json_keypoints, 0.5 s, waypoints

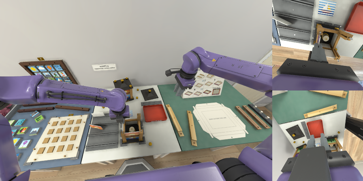R 449 -290 303, 0 0 -100, -100 3 0, 22. L 361 46 193, -1 0 -100, -1 -100 0, 2. Base. Camera 129 -9 701, 67 -8 -74, -11 -99 0
{"right": {"points": [448.7, -289.7, 423.0, 470.3, -290.2, 303.1, 428.1, -289.1, 302.9]}, "left": {"points": [362.2, 46.1, 313.3, 361.2, 35.3, 193.3, 361.4, 57.0, 193.3]}, "base": [0.0, 0.0, 0.000]}

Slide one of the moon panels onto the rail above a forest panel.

{"right": {"points": [449.0, -289.7, 422.8, 470.6, -290.2, 302.9, 428.5, -289.0, 302.7]}, "left": {"points": [362.4, 45.9, 276.7, 361.5, 35.7, 156.7, 361.7, 55.7, 156.7]}, "base": [-0.1, 0.0, 0.000]}
